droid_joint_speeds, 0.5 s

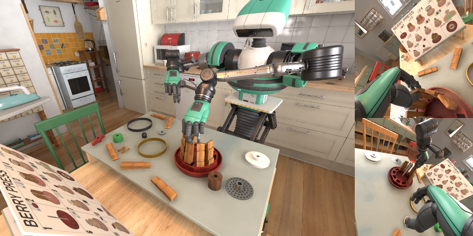R joints 47 71 -29 126 87 -73 1, 425 -206 304, 0 0 -100, 71 71 0, 45, tips 15 17 125, 24 77 126, 7 77 125, -10 41 66, -22 39 60. L joints 107 21 -106 87 62 -75 87, 597 35 258, 4 2 -100, -97 -25 -4, 3, tips 16 -35 125, 28 -51 125, 7 -55 126, -10 -42 56, -22 -42 51. Torso joints 280. Base. Camera 978 359 595, -62 -64 -45, -71 71 -3

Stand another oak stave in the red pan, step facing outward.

[0.00, 0.00, 0.00, 0.00, 0.00, 0.00, 0.00, 0.53, 0.000, 0.000, 0.000, 0.000, 0.000, 0.000, 0.000, 0.000, 0.000, 0.000, 0.000, 0.000, 0.000, 0.000, 0.000, -0.02, 0.01, -0.01, 0.00, -0.02, 0.02, -0.01, 1.00, 0.000, 0.000, 0.000, -0.002, 0.001, -0.001, 0.000, 0.000, 0.000, 0.000, 0.000, 0.000, 0.000, 0.000, 0.000, 0.000, 0.000, 0.000, 0.000]
